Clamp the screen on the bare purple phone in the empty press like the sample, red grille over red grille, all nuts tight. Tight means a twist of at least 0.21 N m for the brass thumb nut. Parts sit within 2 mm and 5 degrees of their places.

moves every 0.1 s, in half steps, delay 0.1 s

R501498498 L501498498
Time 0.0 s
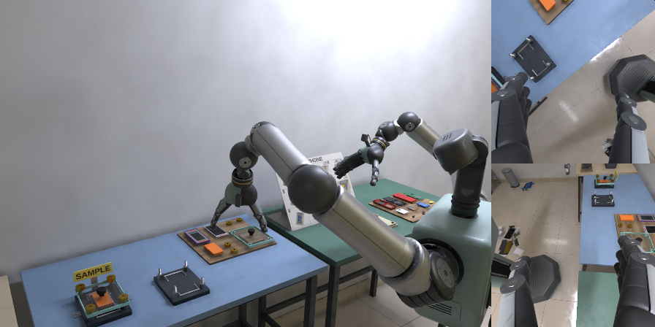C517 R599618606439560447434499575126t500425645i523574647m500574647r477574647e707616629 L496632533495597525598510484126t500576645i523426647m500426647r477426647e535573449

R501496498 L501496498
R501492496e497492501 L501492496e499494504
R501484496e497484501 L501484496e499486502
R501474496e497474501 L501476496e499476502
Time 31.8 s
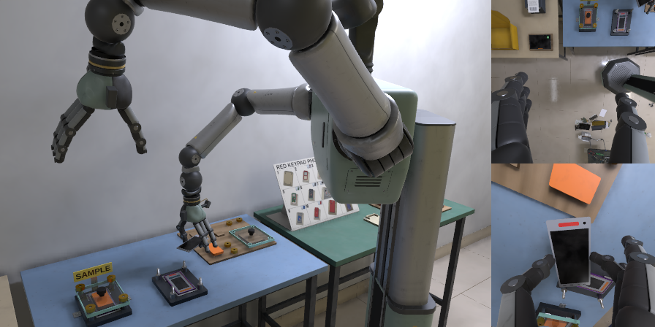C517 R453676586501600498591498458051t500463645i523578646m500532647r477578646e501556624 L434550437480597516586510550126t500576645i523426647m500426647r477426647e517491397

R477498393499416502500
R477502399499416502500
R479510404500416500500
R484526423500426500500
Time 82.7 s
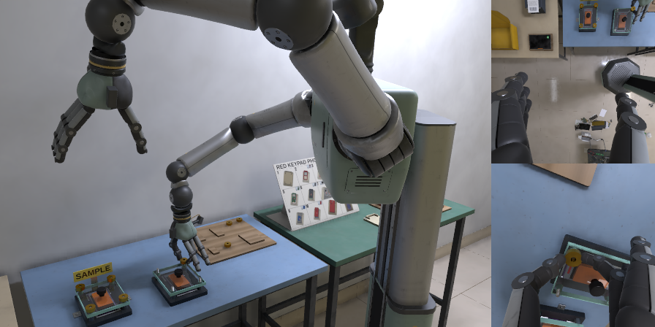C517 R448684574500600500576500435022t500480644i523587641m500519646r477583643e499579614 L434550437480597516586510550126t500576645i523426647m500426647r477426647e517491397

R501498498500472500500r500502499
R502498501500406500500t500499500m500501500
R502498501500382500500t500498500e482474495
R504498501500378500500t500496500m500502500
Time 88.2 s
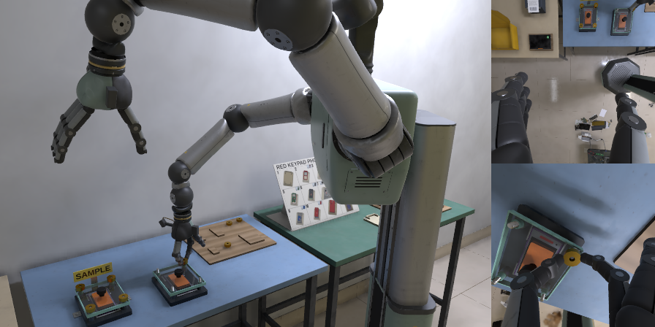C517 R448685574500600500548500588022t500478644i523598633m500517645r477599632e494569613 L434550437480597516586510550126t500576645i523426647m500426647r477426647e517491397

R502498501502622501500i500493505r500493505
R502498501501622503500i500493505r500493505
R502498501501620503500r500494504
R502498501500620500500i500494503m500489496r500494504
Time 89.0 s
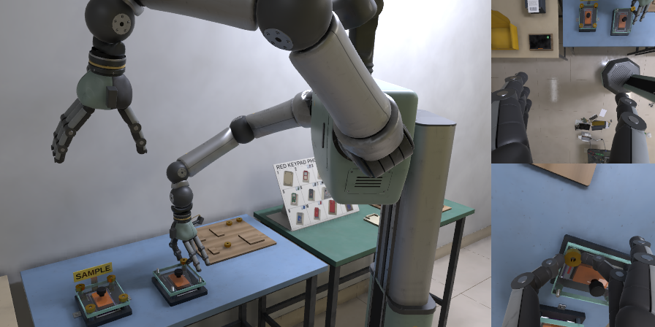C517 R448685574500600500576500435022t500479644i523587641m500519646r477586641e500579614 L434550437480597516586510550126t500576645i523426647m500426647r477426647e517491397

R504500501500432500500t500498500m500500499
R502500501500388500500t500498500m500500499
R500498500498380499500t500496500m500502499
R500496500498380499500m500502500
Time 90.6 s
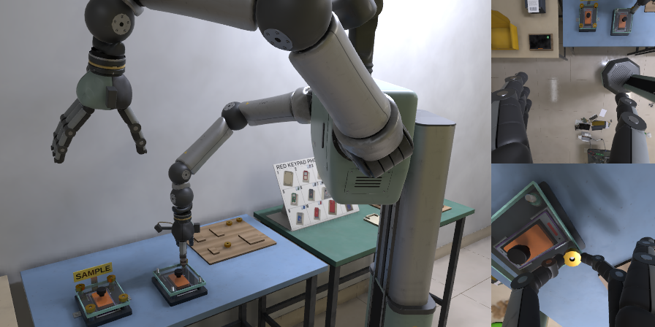C517 R448685574500600500491500600021t500478645i523594636m500517646r477596635e493566612 L434550437480597516586510550126t500576645i523426647m500426647r477426647e517491397

R502496501500550500500r500495504
R502498501500594500500i500498502
R502498501500614500500e508520501
R502498501499622502500
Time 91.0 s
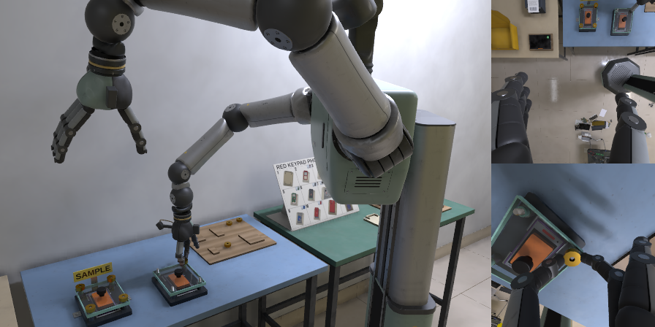C517 R448685574500600500526500597021t500478645i523590639m500517646r477590640e494568612 L434550437480597516586510550126t500576645i523426647m500426647r477426647e517491397

R502498501501620503500
R502496501502620501500
R502498501500618500500
R502498501500620500500
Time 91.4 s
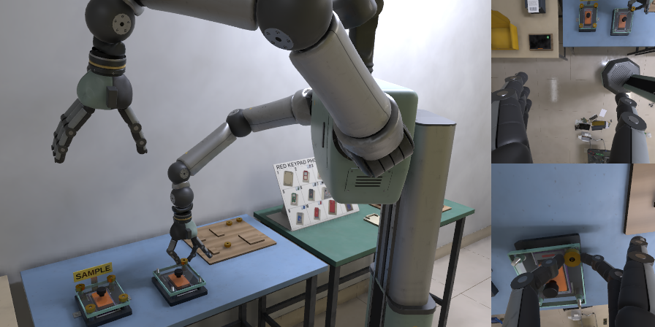C517 R448685574500600500592500540021t500478645i523588641m500517646r477587641e497573614 L434550437480597516586510550126t500576645i523426647m500426647r477426647e517491397

R502496501502620501500
R501498503502620501500t500506498i500501500m500491497r500501499
R501498503501620503500t500502499m500497499e507518498
R501498503501604503500t500499500m500500499r500501500
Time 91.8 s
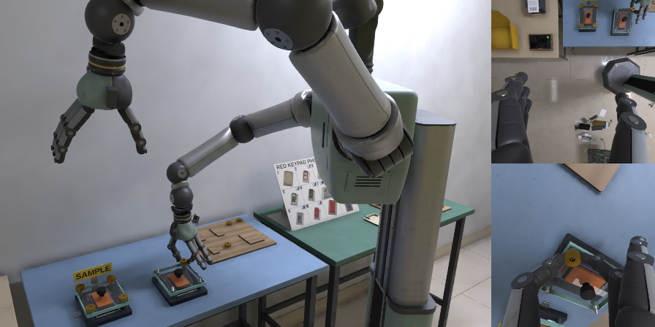C517 R448685574500600500589500454021t500479644i523588641m500518646r477587641e499579614 L434550437480597516586509550126t500576645i523426647m500426647r477426647e517491397

R502498501500520500500m500500499r500502499
R502498501500432500500t500498500m500499500
R500498500500390500500t500498500m500499500
R502498501498380499500t500496500m500502500
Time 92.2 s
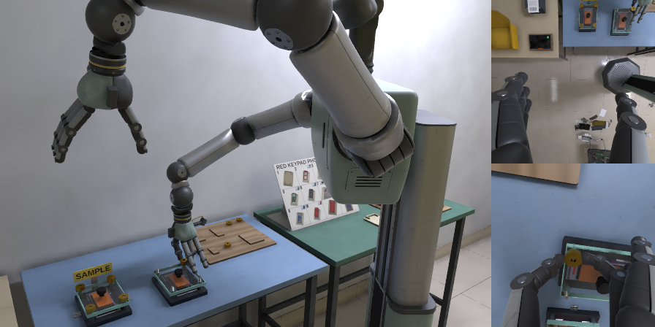C517 R448685574500600500578500438025t500478644i523588640m500520646r477587641e500579614 L434550437480597516586510550126t500576645i523426647m500426647r477426647e517491397

R503498499498378499500
R503498499500380500500
R503498499500380500500t500499500i500506496m500503500r500506496e480470490
R503498499500380500500t500501500i500514489m500499500r500515488
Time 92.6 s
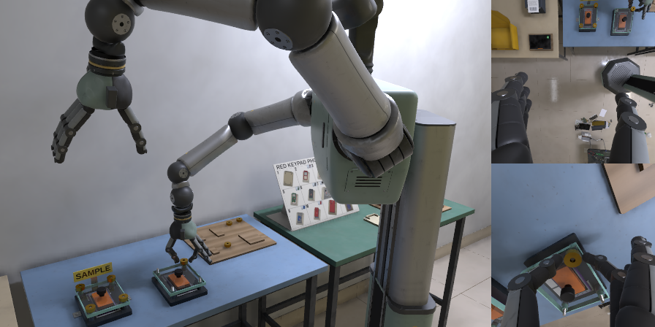C517 R448685574500600500597500522030t500474645i523588640m500522646r477588641e498575614 L434550437480597516586510550126t500576645i523426647m500426647r477426647e517491397

R501496498500380500500t500504500m500496500
R503498499501382498500
R503498499501380498500t500504500m500496500
R502498501498398499500t500499500m500499500
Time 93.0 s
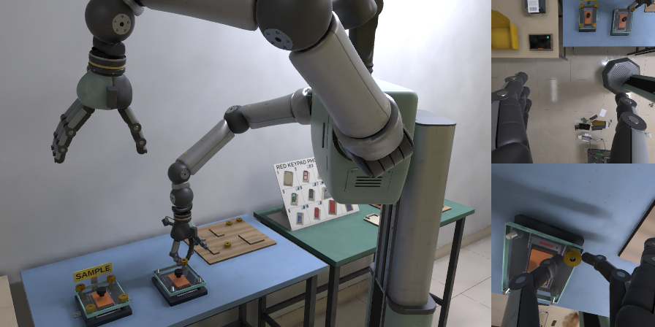C517 R448685574500600500543500590026t500476645i523601631m500520646r477598633e494569612 L434550437480597516586510550126t500576645i523426647m500426647r477426647e517491397

R500498500500480500500t500503499i500499501m500495498r500503497
R503498499500568500500t500505498i500494505m500491497r500499500
R503498499499612502500t500509498m500487496r500496503
R504498500499620502500i500494505r500494504
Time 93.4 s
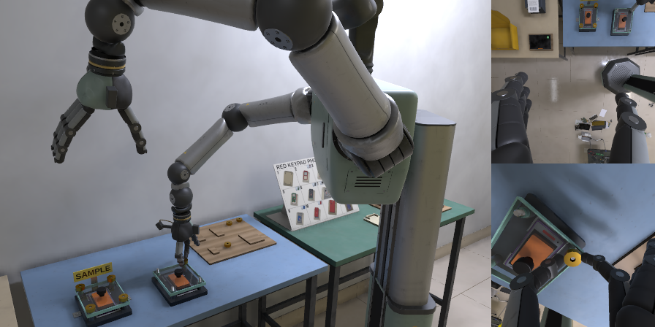C517 R447685574500600500527500596023t500478644i523601631m500519646r477598633e493568612 L434550437480597516586510550126t500576645i523426647m500426647r477426647e517491397

R504498500500620500500t500507498i500494505r500496503
R503498499502622501500i500493505m500488496r500498502
R503498499502620501500i500493505
R503498499500618500500i500494504r500500499
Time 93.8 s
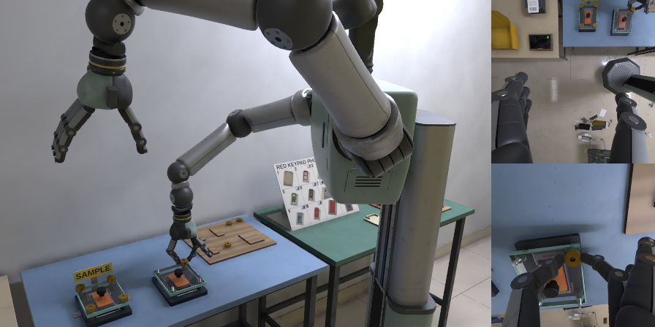C517 R448685574500600500592500539022t500479644i523594637m500518646r477589640e497574614 L434550437480597516586510550126t500576645i523426647m500426647r477426647e517491397

R501498498499620502500i500494504r500499500e504520495
R500498500501620503500t500505498i500496502m500491497
R500498500502620501500t500502499i500501499m500497499
R500498500500604500500t500499500i500504498m500501500r500499501
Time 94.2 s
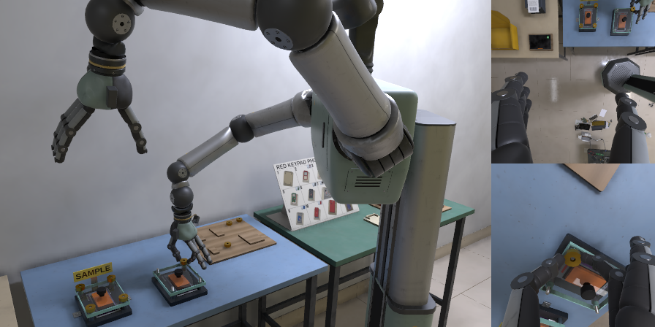C517 R448685574500600500588500453022t500479644i523586641m500518646r477588640e499578614 L434550437480597516586510550126t500576645i523426647m500426647r477426647e517491397

R502498501500522500500
R502498501500432500500t500499500r500500501
R502498501500388500500t500498500m500501500r500501499
R503498499500378500500t500496500m500502500
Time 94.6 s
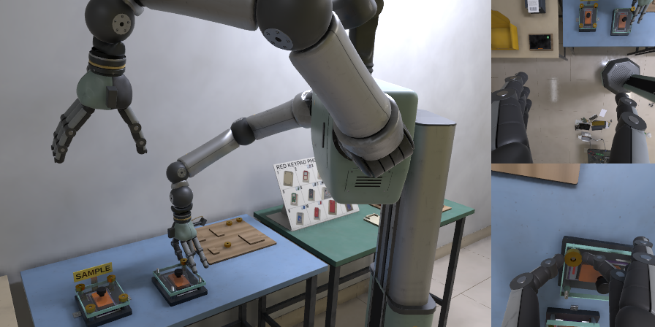C517 R448685574500600500578500437025t500478644i523590639m500520647r477588640e500580614 L434550437480597516586510550126t500576645i523426647m500426647r477426647e517491397

R502498501500378500500e481472493
R502498501498382499500t500498500r500501500
R502498501498380499500i500505496m500502500r500505497
R503498499500380500500t500501501i500512490m500498500r500513490
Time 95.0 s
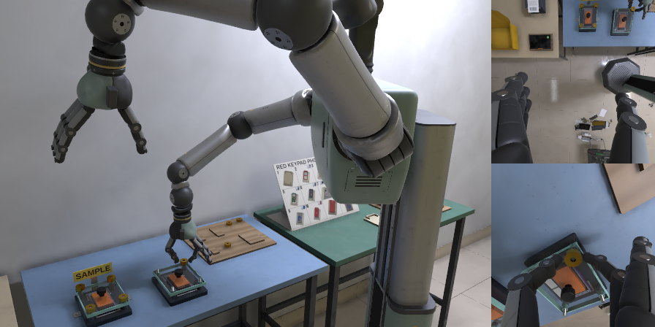C517 R448685574500600500597500522030t500474644i523590639m500522647r477589639e497574614 L434550437480597516586510550126t500576645i523426647m500426647r477426647e517491397

R503498499500380500500t500504500m500495500
R503498499500380500500
R503498499500380500500t500505500
R500498500500390500500t500501500m500498499
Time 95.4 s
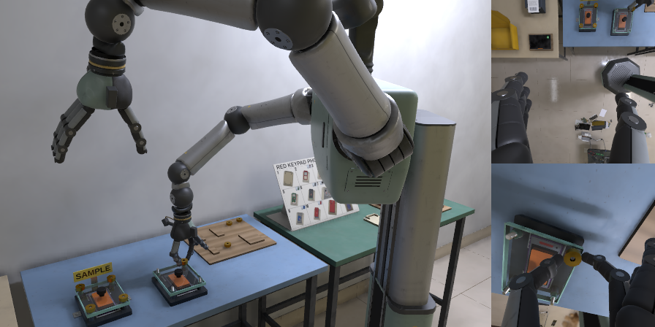C517 R448685574500600500543500590026t500476645i523601630m500520647r477599633e494569613 L434550437480597516586510550126t500576645i523426647m500426647r477426647e517491397

R502498501500430500500t500503499i500499501m500493497r500502498
R502498501500474500500t500506498i500495504m500488496r500499501
Rt500507497i500494505m500487495r500495504
Ri500494505m500488496r500493505
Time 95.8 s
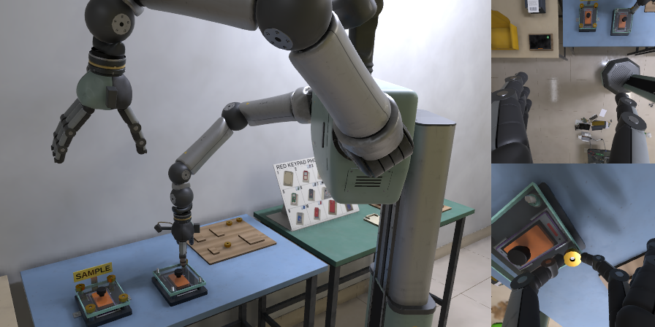C517 R448685574500600500491500600022t500478645i523601630m500518646r477599632e493566612 L434550437480597516586510550126t500576645i523426647m500426647r477426647e517491397

R503498499500508500500t500508498i500494505m500488496r500493505
R503498499500550500500i500493505r500493505
R503496499500594500500i500493505r500493504
R503498499500616500500i500493504r500493504e506520500
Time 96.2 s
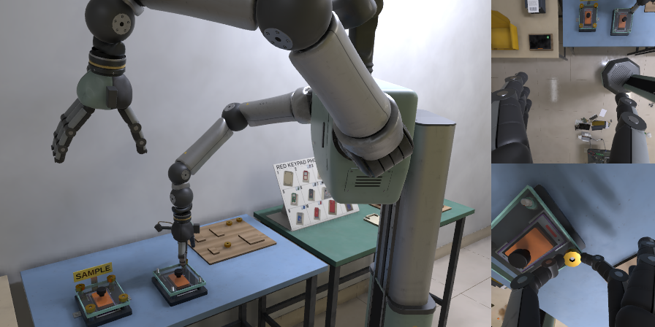C517 R448685574500600500507500600021t500479644i523594636m500517646r477591638e493567612 L434550437480597516586510550126t500576645i523426647m500426647r477426647e517491397

R503498499499618502500i500493504
R503498499501620503500i500493504r500495503
R502498501502622501500i500493504r500495503
R502498501500622500500i500493503
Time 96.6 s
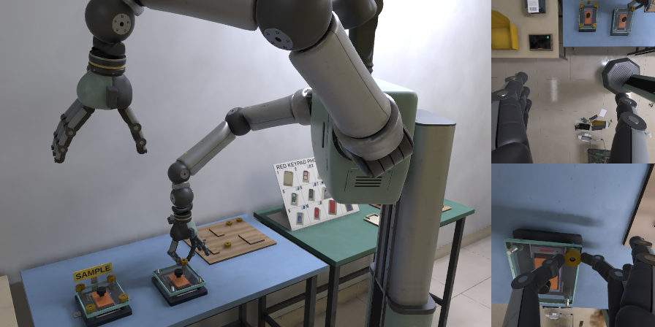C517 R448685574500600500580500560021t500479645i523585641m500518646r477584642e496572613 L434550437480597516586510550126t500576645i523426647m500426647r477426647e517491397

R503498499500620500500
R500498500502618501500
R500498500501620503500t500505498m500490497
R502498501501620503500t500502499i500501500m500497499
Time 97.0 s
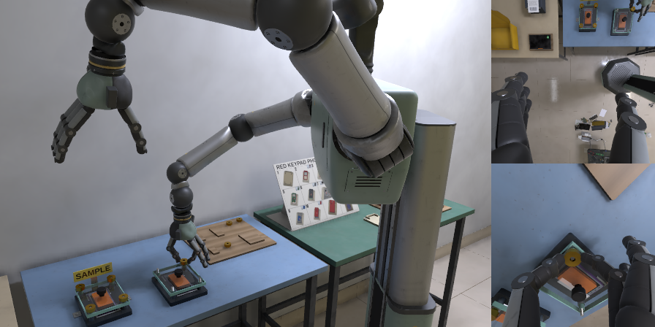C517 R448685574500600500597500474021t500479645i523578644m500518646r477581644e499578614 L434550437480597516586510550126t500576645i523426647m500426647r477426647e517491397

R502498501499606502500t500499500m500500499
R502498501500522500500m500501500e495498496
R502498501500432500500t500499500
R500498500500386500500t500498500m500501500
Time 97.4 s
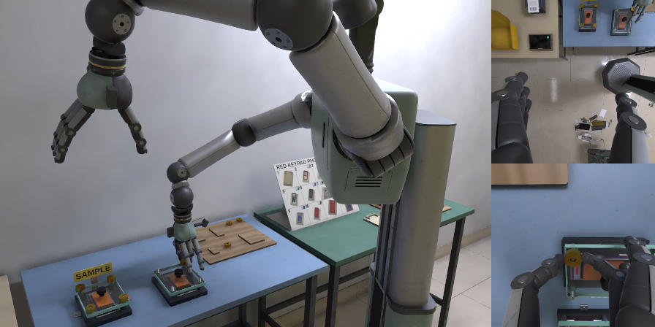C517 R448685574500600500565500424024t500478645i523580644m500520646r477580645e500581614 L434550437480597516586510550126t500576645i523426647m500426647r477426647e517491397

R502498501501378498500t500496500m500502500
R503498499500382500500t500496500m500502499
R503498499498382499500t500498500
R503498499498382499500i500510495m500502500r500509495
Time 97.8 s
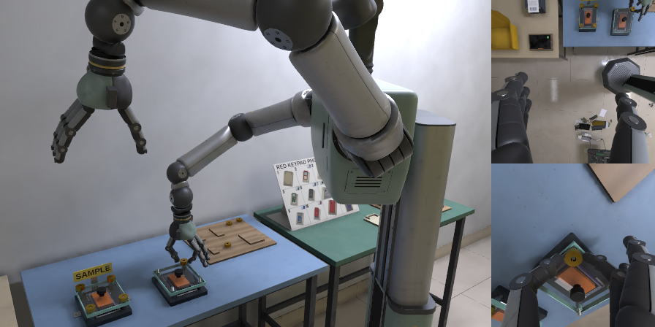C517 R448685574500600500600500501029t500475645i523580644m500522647r477580645e498576614 L434550437480597516586510550126t500576645i523426647m500426647r477426647e517491397

R503498499500380500500t500502500i500523485m500499500r500522485
R503498499500380500500t500505500m500496500r500521485e481472488
R503498499500380500500m500496500
R503498499500380500500t500505500m500496500
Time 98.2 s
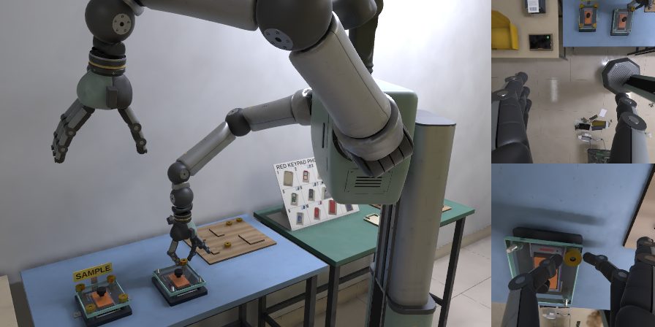C517 R448685574500600500563500578029t500476645i523597634m500522646r477597634e495571613 L434550437480597516586510550126t500576645i523426647m500426647r477426647e517491397

R502498501500396500500t500501500m500498500
R502498501500478500500t500503499i500499501m500493498r500501499
R503498499500568500500t500506497i500495504m500489496r500497502
R503498499500610500500t500507497i500492506r500494505
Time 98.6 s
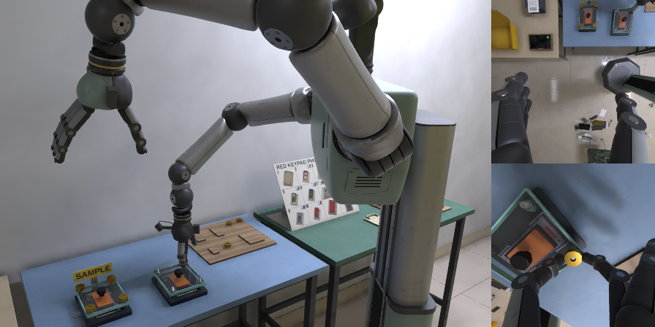C517 R448685573500600500509500600024t500478645i523602630m500520646r477600632e493567612 L434550437480597516586510550126t500576645i523426647m500426647r477426647e517491397

R503498499500622500500t500508498i500493506m500487496r500494505
R502498501500620500500i500494505r500495503
R503498499501620503500i500493505r500496503
R503498499501620503500m500488496
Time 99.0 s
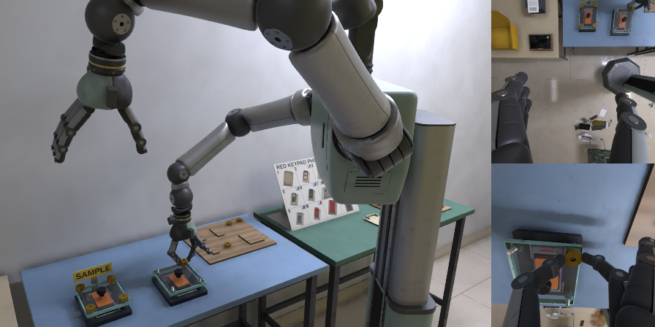C517 R448685574500600500581500559021t500480644i523595636m500518646r477592638e496573613 L434550437480597516586510550126t500576645i523426647m500426647r477426647e517491397

R503498499500622500500r500495503e508520497
R503498499500620500500t500508497i500496502r500498501
R503498499502618501500t500506498m500491497
R503498499502620501500t500502499i500500501m500497499r500503498
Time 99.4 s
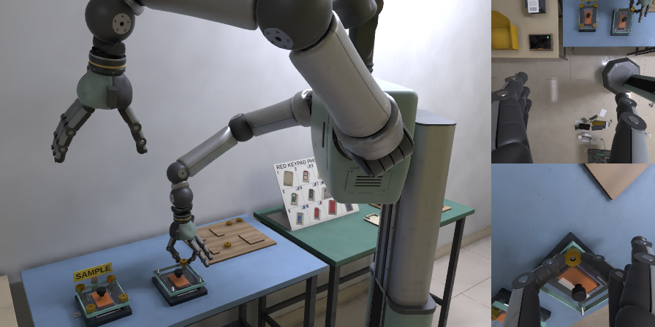C517 R448685573500600500596500474021t500479645i523588640m500518646r477587641e499577614 L434550437480597516586510550126t500576645i523426647m500426647r477426647e517491397

R503498499500602500500t500499500i500503499m500501500r500502499
R502498501500520500500
R502498501500432500500t500499500m500501500r500501500
R503498499500388500500m500501500
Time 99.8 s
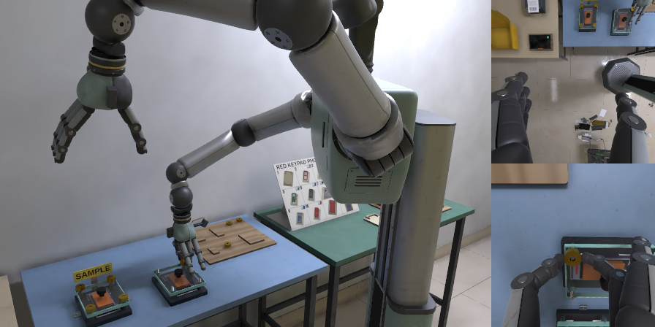C517 R448685573500600500566500425024t500478645i523589640m500520646r477590639e500581614 L434550437480597516586510550126t500576645i523426647m500426647r477426647e517491397

R503498499498380499500t500497500m500503500e482474495
R502498501498378499500t500496500m500504500
R502498501500378500500m500503500
R502498501500380500500t500498500i500505496r500505496
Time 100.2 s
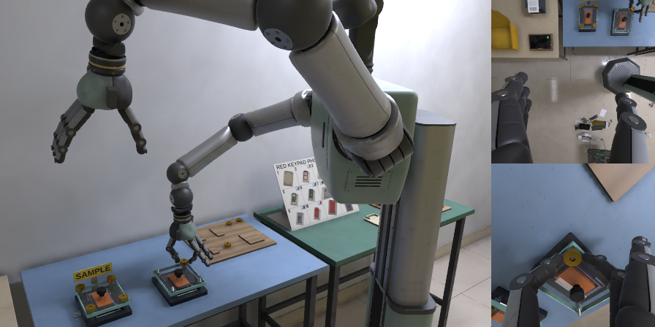C517 R448685573500600500600500500029t500476645i523589640m500522646r477589640e498576614 L434550437480597516586510550126t500576645i523426647m500426647r477426647e517491397

R503498499498382499500t500502500i500513489m500498500r500514489
R503498499498380499500t500505500m500495500r500514489
R501498498500378500500
R502498501500380500500t500505500m500495500e480472486
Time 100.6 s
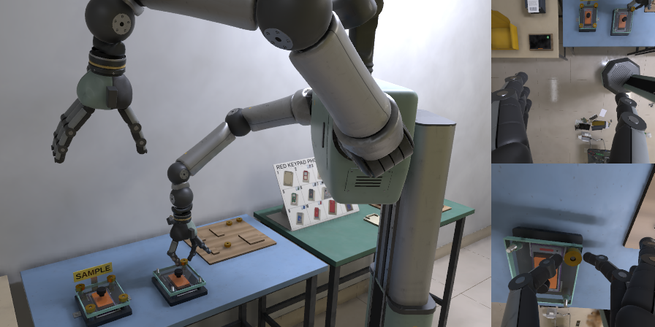C517 R448685573500600500563500578029t500475645i523598633m500522646r477597634e495571613 L434550437480597516586510550126t500576645i523426647m500426647r477426647e517491397

R502498501500388500500t500502499i500501499m500497499
R500496500500430500500t500504498i500499502m500492497r500499501
R503498499t500507497i500496504m500489496r500495505
Ri500494505m500488496r500492507
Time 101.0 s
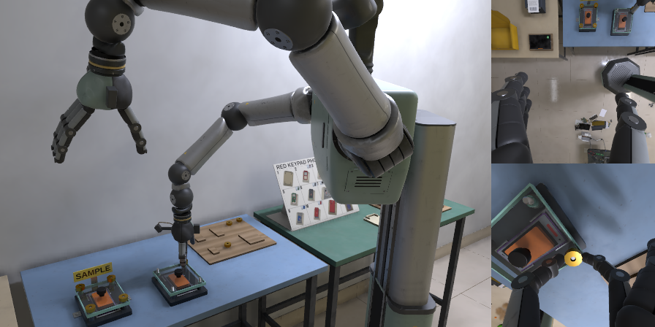C517 R448685573500600500493500600023t500479645i523602629m500520646r477602630e492566611 L434550437480597516586510550126t500576645i523426647m500426647r477426647e517491397

Rt500508498i500494505m500488496r500493506
R503498499500508500500i500494505r500494505
R503498499500550500500i500493505r500494504
R503498499500594500500t500507498r500495504
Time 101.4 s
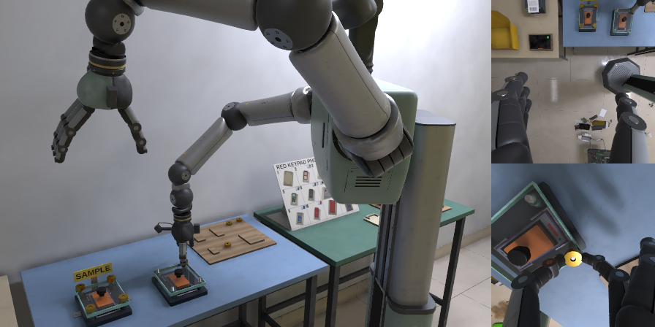C517 R448685573500600500494500600021t500480644i523596635m500519646r477595636e492566611 L434550437480597516586510550126t500576645i523426647m500426647r477426647e517491397

R502498501499616502500i500493504
R502498501499618502500i500493504r500495503
R503498499500620500500i500493504m500488496r500497502
R503498499502620501500i500493504
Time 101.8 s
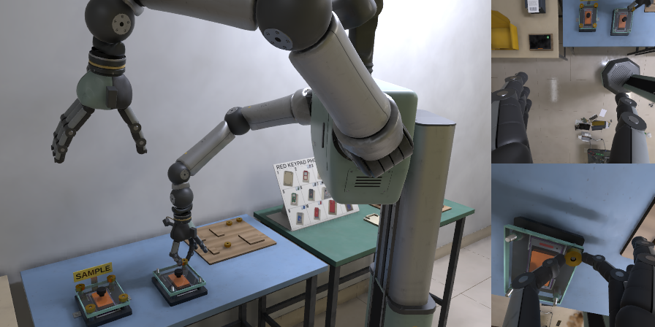C517 R448685573500600500565501576021t500480644i523588640m500519646r477589640e495571613 L434550437480597516586510550126t500576645i523426647m500426647r477426647e517491397

R503498499502622501500i500493503r500498501
R503498499500620500500
R503498499500620500500i500496502r500499500e509516499
R503498499502618501500t500505498i500499501m500491497r500499500
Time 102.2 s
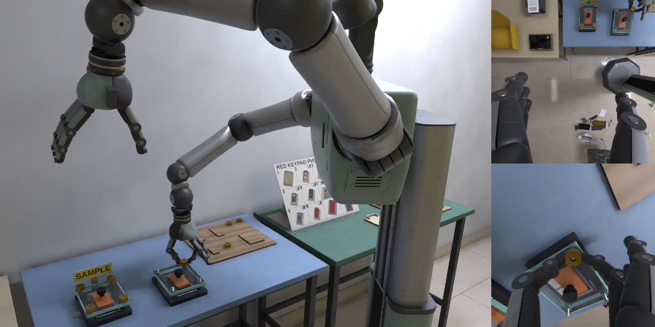C517 R448685573500600500600500496021t500480644i523579644m500519646r477586642e498577614 L434550437480597516586510550126t500576645i523426647m500426647r477426647e517491397

R503498499502620501500t500502499i500501500m500497499r500501500
R503498499499602502500t500499500m500501500
R502498501499522502500i500501499
R502498501500432500500m500501500
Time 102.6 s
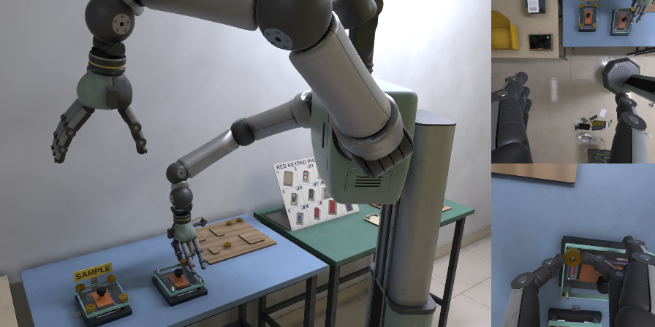C517 R448685573500600500563500423023t500478645i523579645m500519646r477587641e500581614 L434550437480597516586510550126t500576645i523426647m500426647r477426647e517491397

R502498501500388500500t500499500m500501500
R503498499500382500500t500497500m500503500r500501499
R503498499500380500500t500497500m500503500
R502498501501378498500i500503499r500504498e480472490
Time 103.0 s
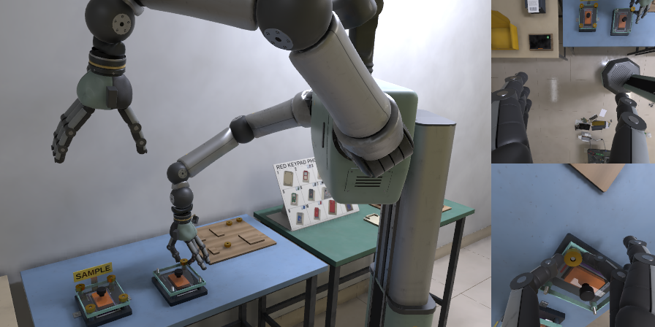C517 R448685573500600500597500477027t500477645i523580644m500521646r477586642e499578614 L434550437480597516586510550126t500576645i523426647m500426647r477426647e517491397

R502498501500380500500i500513493r500507495
R500496500498382499500t500502500i500522485m500499500r500518486
R502498501499380497500t500505500m500495500
R502498501500380500500
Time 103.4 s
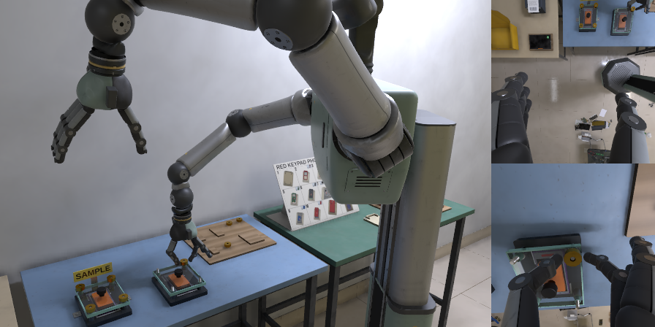C517 R448685574500600500578500562031t500475645i523590638m500524646r477591638e496572613 L434550437480597516586510550126t500576645i523426647m500426647r477426647e517491397

R502498501500380500500t500505500m500495500
R503498499500396500500t500501499i500502499m500497499r500501499
R502498501500476500500t500504498i500500501m500493497r500497503
R503498499500562500500t500507497i500495504m500489496r500494505
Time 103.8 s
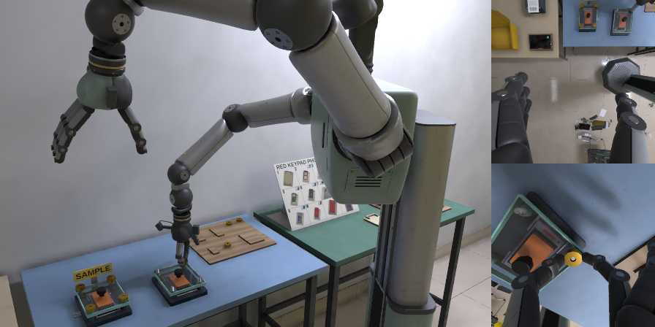C517 R447685574500600500505500600024t500479645i523602629m500520647r477602629e493567611 L434550437480597516586510550126t500576645i523426647m500426647r477426647e517491397

R503498499499606502500i500494505r500494505
R502498501499614502500t500508498i500494505m500488496r500494505e509520504
R502498501500614500500i500494505r500494505
R503498499502614501500i500494505r500493505
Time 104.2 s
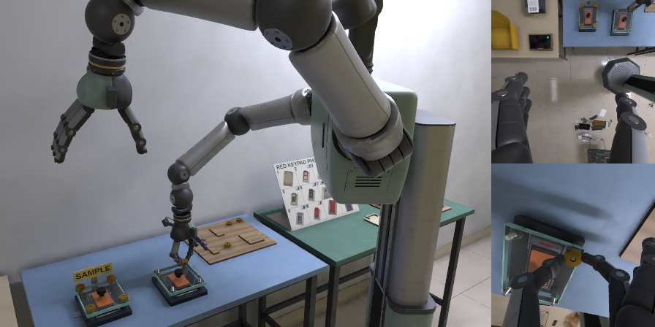C517 R448685574500600500562500578021t500480644i523598633m500519646r477597634e495571613 L434550437480597516586510550126t500576645i523426647m500426647r477426647e517491397

R503498499502612501500i500493505r500493505
R503498499500612500500i500493504
R503498499499614502500i500495503r500495503
R503498499501614503500i500494503
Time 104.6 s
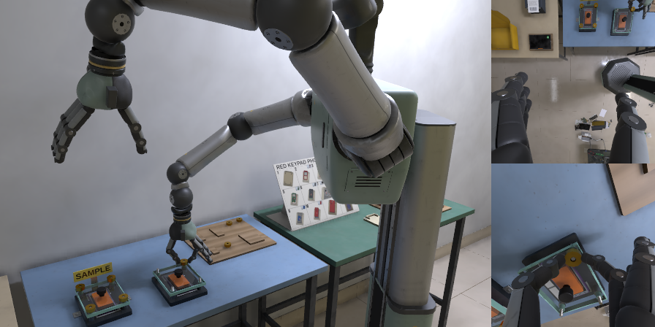C517 R448685574500600500600500506021t500480644i523590639m500519646r477589640e498576614 L434550437480597516586510550126t500576645i523426647m500426647r477426647e517491397

R502498501502612501500i500493504
R502498501500604500500r500497502
R500498496499568502500i500494503r500497502
hold
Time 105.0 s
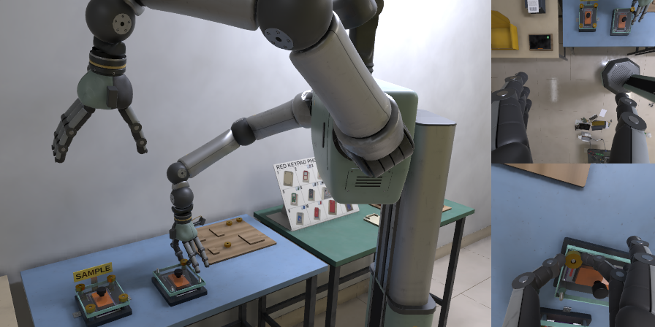C517 R448685574500600500572500431021t500480644i523583643m500519646r477586642e501581614 L434550437480597516586510550126t500576645i523426647m500426647r477426647e517491397

R499498497500504500500t500506498m500490497r500499500
Ri500498501m500489497r500501499
Rt500505498m500491497r500501499
Rt500502499i500499500m500497499r500501500
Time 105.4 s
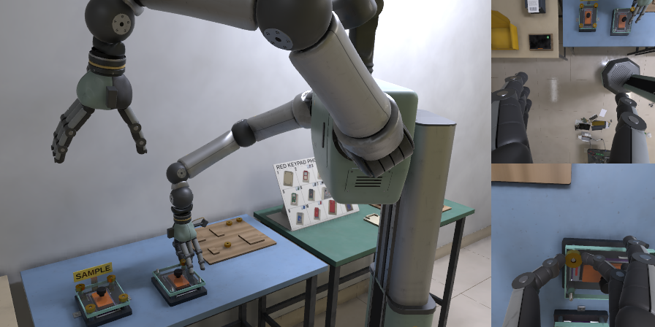C517 R448685574500600500564500423021t500480644i523579645m500519646r477583643e501582614 L434550437480597516586510550126t500576645i523426647m500426647r477426647e517491397

Rt500499500i500501499m500501500r500500501
hold
Rt500499500m500501500
Rt500499500i500501500m500501500
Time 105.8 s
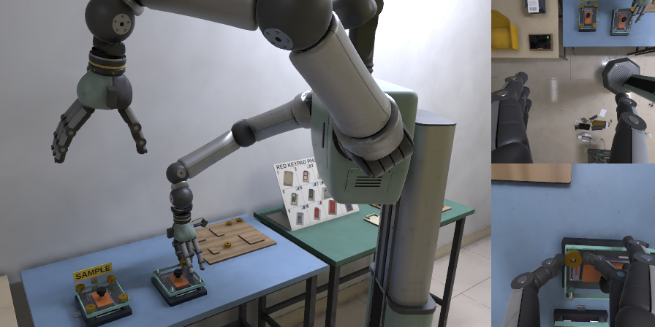C517 R447685574500600500564500423024t500478645i523579644m500520646r477584643e501582614 L434550437480597516586510550126t500576645i523426647m500426647r477426647e517491397

Rt500497500m500503500
Rt500496500m500503500
Rt500497500
Rt500497500i500511494m500502500r500507495
R502498501500494500500i500514492r500514491
